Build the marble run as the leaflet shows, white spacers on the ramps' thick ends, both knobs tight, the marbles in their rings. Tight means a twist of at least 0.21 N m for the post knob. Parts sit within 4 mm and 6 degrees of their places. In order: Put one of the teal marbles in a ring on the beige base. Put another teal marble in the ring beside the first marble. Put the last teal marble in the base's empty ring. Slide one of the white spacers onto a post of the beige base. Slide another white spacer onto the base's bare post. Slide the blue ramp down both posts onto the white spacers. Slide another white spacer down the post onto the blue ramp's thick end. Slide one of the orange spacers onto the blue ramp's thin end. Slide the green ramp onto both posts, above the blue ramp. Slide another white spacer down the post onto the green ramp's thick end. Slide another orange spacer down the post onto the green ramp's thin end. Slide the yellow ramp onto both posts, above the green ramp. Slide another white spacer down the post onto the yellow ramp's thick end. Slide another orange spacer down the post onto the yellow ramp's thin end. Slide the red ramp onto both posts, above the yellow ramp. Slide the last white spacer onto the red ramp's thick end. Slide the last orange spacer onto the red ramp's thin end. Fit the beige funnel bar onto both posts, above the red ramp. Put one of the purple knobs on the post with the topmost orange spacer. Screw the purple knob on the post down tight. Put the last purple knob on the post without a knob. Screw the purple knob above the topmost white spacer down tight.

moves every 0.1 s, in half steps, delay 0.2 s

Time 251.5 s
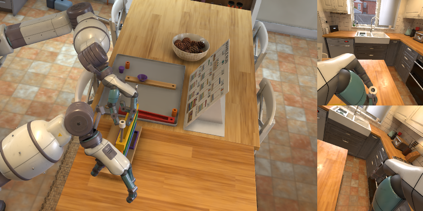C541 R495767456500600500585500447119t521486652i530630654m506630655e379772441 L498769527505582442400503496007t522463653i524425655m509446584e445750669

L498570501t500497500i501507498
L498560501t499496500m500500499e508528506
L498542499t499495499i501508497m500499498e504514505
L498522499t500494498i502509497m500499497
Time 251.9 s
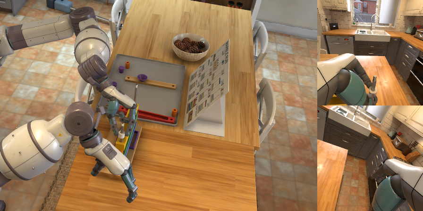C541 R495767456500600500585500447119t521486652i530630654m506630655e379772441 L499783527505582442400503496007t522462653i524425655m509446584e447757670

Lt500493498m500499497
Lm500500497
hold
Lt500495499i500507498m500500499
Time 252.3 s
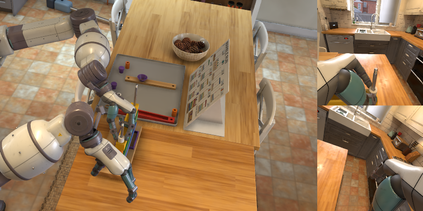C541 R495767456500600500585500447119t521486652i530630654m506630655e378772441 L499786527505581442400503496006t522461653i524424655m509445580e447758671

Lt500498500i500502500m500500501
Lt500501500i500499500
hold
Lt500501500
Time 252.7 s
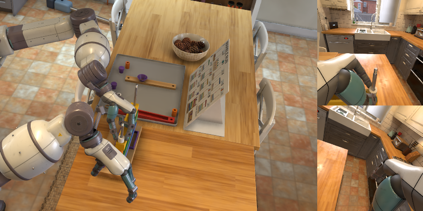C541 R495767456500600500585500447119t521486652i530630654m506630655e378772441 L498786527505582442400503496008t522462653i524422655m509445581e447758671

Lt500501500i500500499
Lt500503500i500498500
Lt500507500i499492500m500500502
Li499491500m500501506
Li499495500m500501509
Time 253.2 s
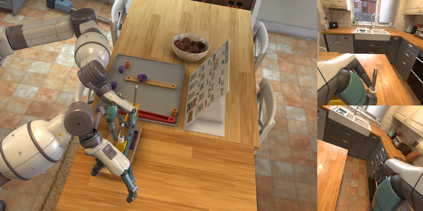C541 R495767456500600500585500447119t521486652i530630654m506630655e378772441 L498785527505582442400503496011t522464653i524421655m509445581e447758671

Lm499500507
Lt500501500m499500505
L501496502
L500480515m500500502
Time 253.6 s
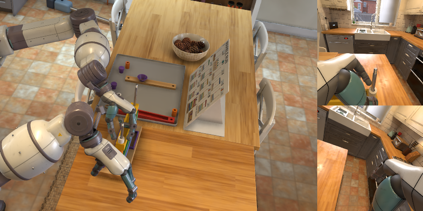C541 R495767456500600500585500447119t521486652i530630654m506630655e378772441 L498785527505582442400503496019t522469653i523414655m508446590e447758671

L498462528
L488446539m500500501
L477444542e482470540
L443452535e481468541
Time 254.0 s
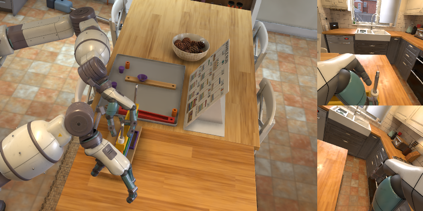C541 R495767456500600500585500447119t521486652i530630654m506630655e378772441 L498780531505582442400503496019t522470653i523414655m508446592e446756675

L414464527500502500500e479466537
L393472520e480468533
L390472521502504501500e479466529
L387474520e481470522
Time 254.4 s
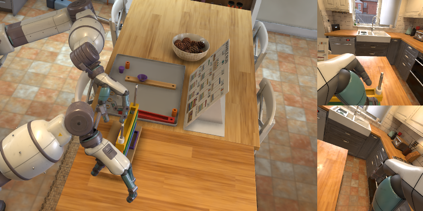C541 R495767456500600500585500447119t521486652i530630654m506630655e379772441 L485771538505581442400503497019t522470653i523414655m508446592e442749683

L392476523e481470526
L403482538501504502500e478478540
L421488560e474488562
L458500587501504504500e472512585
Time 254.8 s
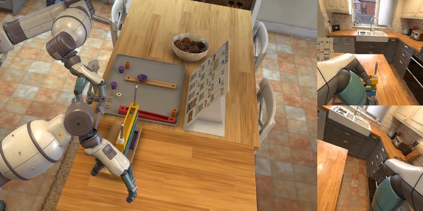C541 R495767456500600500585500447119t521486652i530630654m506630655e379772441 L463766542504581442400504498019t522470653i523414655m508446592e437743689

L491510607e467528603
L510518616501504504500e462542613
L514518615501504502500e457548612
L514518615e450550610
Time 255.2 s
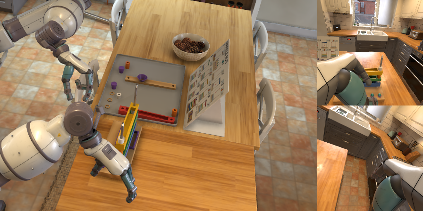C541 R495767456500600500585500447119t521486652i530630654m506630655e379772441 L455767561502581442400503500019t522470653i523414655m508446592e431748709

L512514613e443546606
L512516613501504502500e436548602
L514516613e430548597
L514518615e425548592
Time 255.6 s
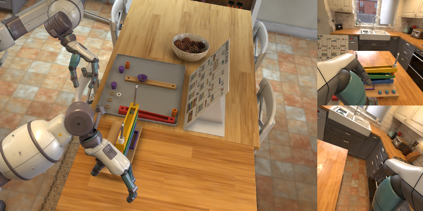C541 R495767456500600500585500447119t521486652i530630654m506630655e378772441 L457770584501581442400502501019t522470653i523414655m508446592e419758731

L514518615502502501500e422546585
L512516613e420546577
L512516613501502502500e413546575
L514516613501504502500e413544567
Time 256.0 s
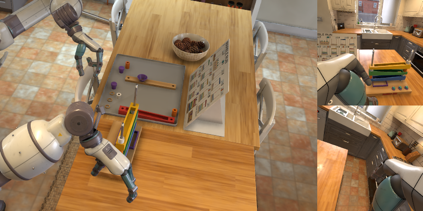C541 R495767456500600500585500447119t521486652i530630654m506630655e378772441 L460773607500582442400502503019t522470653i523414655m508446592e403768749

L514516615e411538559
L514516613
L512516613500502500500
L512516613
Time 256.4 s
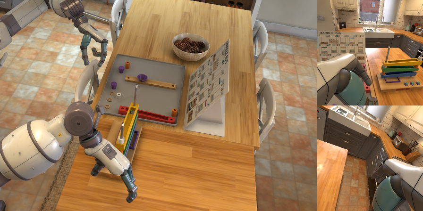C541 R495767456500600500585500447119t521486652i530630654m506630655e379772441 L463777634498582442400501505019t522470653i523414655m508446592e384776761

L514516613501502502500
L514516613501502502500
L514518613e427516521
L512518613502502499500
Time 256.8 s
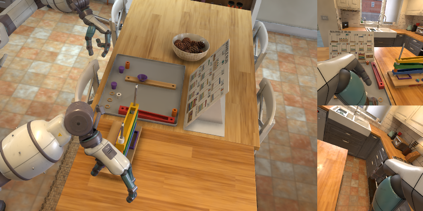C541 R495767456500600500585500447119t521486652i530630654m506630655e379772441 L465780657497582442400501507019t522470653i523414655m508446592e368783768

L512516613502504499500
L512518615
L514516615501502502500
L514516613
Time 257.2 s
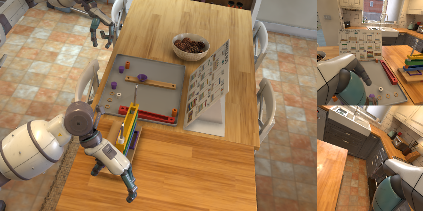C541 R495767456500600500585500447119t521486652i530630654m506630655e379772441 L467783677496582443400501509019t522470653i523414655m508446592e355786772

L514516613500502500500
L514516613
L517520610502502501500
L531538587502502501500
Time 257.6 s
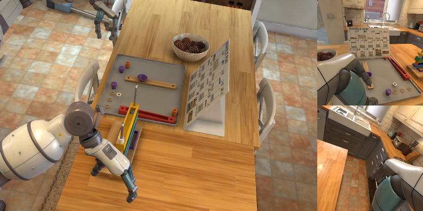C541 R495767456500600500585500447119t521486652i530630654m506630655e379772441 L470787701495582442401501510019t522470653i523414655m508446592e347788773

L548560559
L565578523501502502500
L572586498
Re501500502 L575590485502502499500e555502490
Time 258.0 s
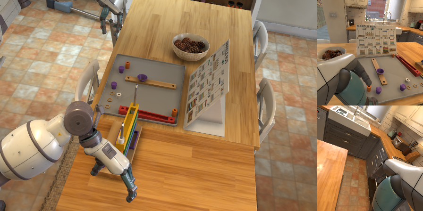C541 R495767456500600500585500447119t521486652i530630654m506630655e379772441 L477796717494582443401500512019t522470653i523414655m508446592e350789773

L573588485502502499500
L569580486
L561576487
L549558488501500498500
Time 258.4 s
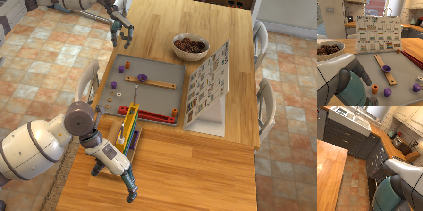C541 R495767456500600500585500447119t521486652i530630654m506630655e379772441 L492813715491582443401499514019t522470653i523414655m508446592e362790770

L533540491
L517518493
L503506497500500500500
hold
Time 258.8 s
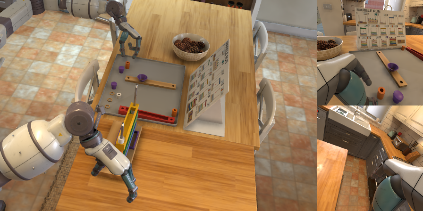C541 R495767456500600500585500447119t521486652i530630654m506630655e379772441 L501824713492582443401500514019t522470653i523414655m508446592e368792768

hold
hold
L499510484
L497520470
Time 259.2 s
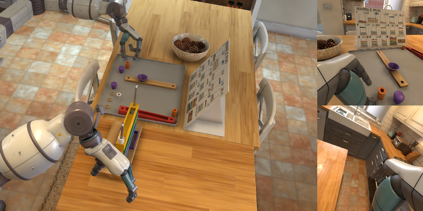C541 R495767456500600500585500447119t521486652i530630654m506630655e379772441 L501824713492582443401500514019t522470653i523414655m508446592e368792768

L496526464
L497524468
L497522476
L498518484
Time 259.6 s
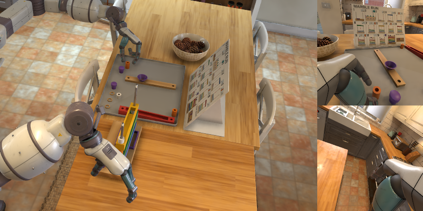C541 R495767456500600500585500447119t521486652i530630654m506630655e379772441 L501829707491582444401500514019t522470653i523414655m508446592e369793768

L498510492
hold
L500500500
hold
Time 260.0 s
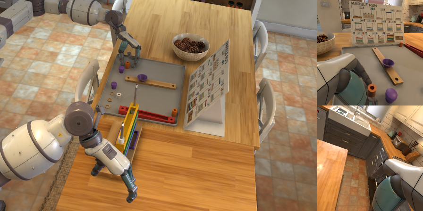C541 R495767456500600500585500447119t521486652i530630654m506630655e379772441 L500831705492582443401500514019t522470653i523414655m508446592e369793768

hold
Lt500497500i500504500
Lt500495500i501506500
Li501506500
Lt500496500i501506500
Lt500496500i500506500
Li500506500
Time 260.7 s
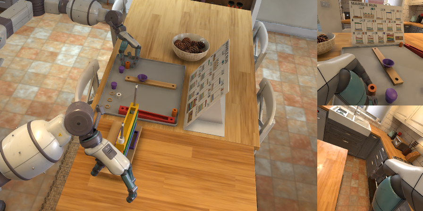C541 R495767456500600500585500447119t521486652i530630654m506630655e379772441 L500831705492582443401500514012t522465653i524420655m508446592e369793768

Lt499500500i500502500
Lt500497499i501504498m500500499
Lt500493498i501507497m500500496
Lt501492498i501507498
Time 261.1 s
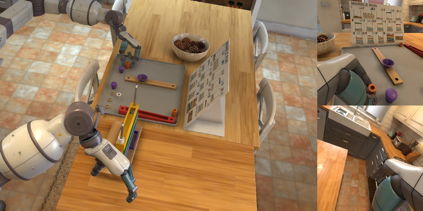C541 R495767456500600500585500447119t521486652i530630654m506630655e379772441 L500831705492582443401500514009t521464653i524424656m508446592e369793768

Lt501492498i501507498m500500496
Lm500500496
Lm500500496
Lm500500496
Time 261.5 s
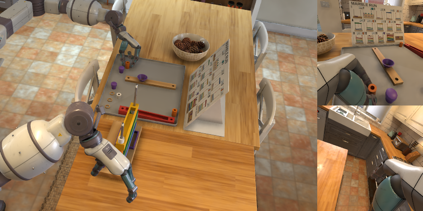C541 R495767456500600500585500447119t521486652i530630654m506630655e379772441 L500831705492582443401500514007t521462653i524425655m508446588e369793768

hold
L500488500m500500496e498492501
L500464500e500488500
L502440485m500499497e504486499
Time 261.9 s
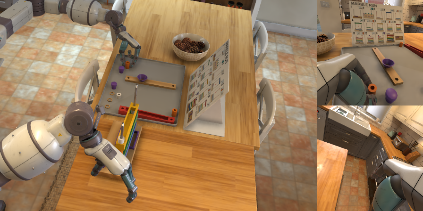C541 R495767456500600500585500447119t521486652i530630654m506630655e379772441 L500831705491582443401500514007t521462653i524425655m508446583e369793768

L501430460500496500500e512486497
L502430433500494500500e515482496
L502434412500492500500
L503438401500492500500
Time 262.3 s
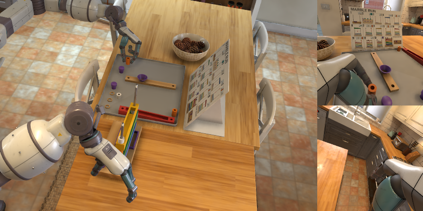C541 R495767456500600500585500447119t521486652i530630654m506630655e379772441 L501818697493582443401500512007t521462653i524425655m508445580e371789768

L502440398500490500500
L502442398500490500500
L502440398499490498500
L502440398499492498500e550470477
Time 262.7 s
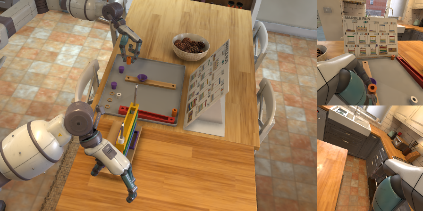C541 R495767456500600500585500447119t521486652i530630654m506630655e379772441 L501807680496582443400499506007t521462653i524425655m508445580e378786765

L502442398500492500500
L502440398500490500500
L502442398500490500500
L502440398500490500500e563458457
